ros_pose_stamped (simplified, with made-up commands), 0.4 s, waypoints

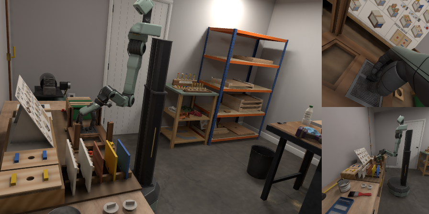R 451 346 63, 3 2 -100, 100 8 3, 27, tips 20 31 149, 27 76 150, 5 77 150, -16 77 146. Base. Camera 603 1740 679, -40 -87 -29, -92 37 15
pose: {position: {x: 0.4508, y: 0.3460, z: 0.0632}, orientation: {x: 0.680, y: 0.733, z: 0.018, w: 0.002}}
gripper: {position: 0.0267}
thumb: {thumb_x: 0.0196, thumb_y: 0.0308, thumb_z: 0.1492}
index: {index_x: 0.0272, index_y: 0.0764, index_z: 0.1501}
middle: {middle_x: 0.0048, middle_y: 0.0767, middle_z: 0.1501}
ring: {ring_x: -0.0162, ring_y: 0.0770, ring_z: 0.1456}
base: {forward: 0.0000, left: 0.0000, turn_left: 0.000}

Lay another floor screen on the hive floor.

pose: {position: {x: 0.4495, y: 0.3179, z: 0.1097}, orientation: {x: 0.680, y: 0.733, z: 0.018, w: 0.002}}
gripper: {position: 0.0174}
thumb: {thumb_x: 0.0197, thumb_y: 0.0362, thumb_z: 0.1488}
index: {index_x: 0.0272, index_y: 0.0740, index_z: 0.1501}
middle: {middle_x: 0.0048, middle_y: 0.0753, middle_z: 0.1505}
ring: {ring_x: -0.0162, ring_y: 0.0754, ring_z: 0.1456}
base: {forward: 0.0001, left: 0.0000, turn_left: 0.000}
